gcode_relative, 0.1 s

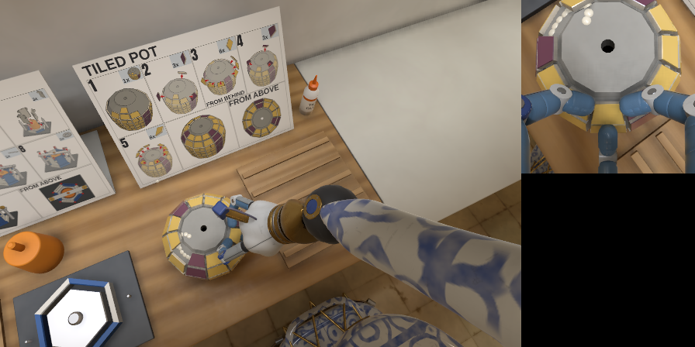R 484 202 127, 30 43 -85, 45 -85 -27, 26, tips 0 -22 132, 18 9 132, -18 10 133. Base. Camera 357 241 713, 34 -22 -91, -44 -90 5

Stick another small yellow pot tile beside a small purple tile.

G91 G1 X0.0 Y0.0 Z0.0 A0.0 B0.0 C0.0 S29.9
M100 (thumb) 0.0 -1.2 0.6
